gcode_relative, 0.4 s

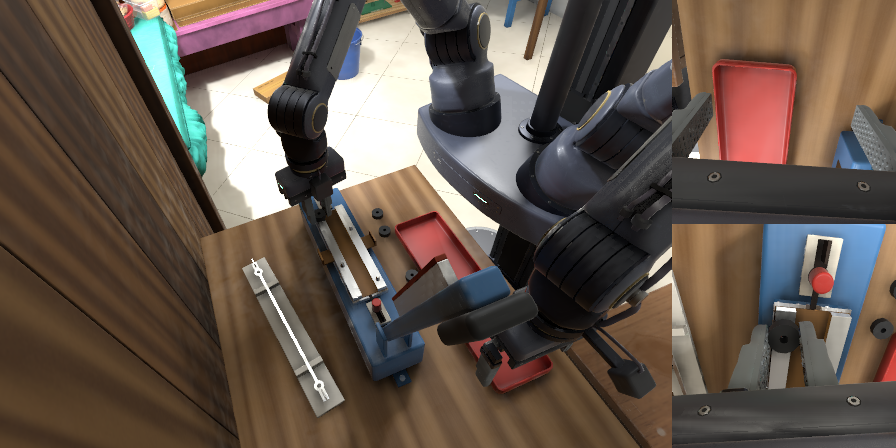R 499 -31 105, 0 0 -100, -100 -7 0, 23. L 390 366 126, 0 0 -100, 99 -13 0, 110. Base. Camera 658 457 666, -24 -60 -76, -88 47 -10

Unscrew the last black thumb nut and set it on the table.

T1 G91 G1 X0.3 Y0.0 Z1.0 A0.3 B0.0 C47.8 S11.9
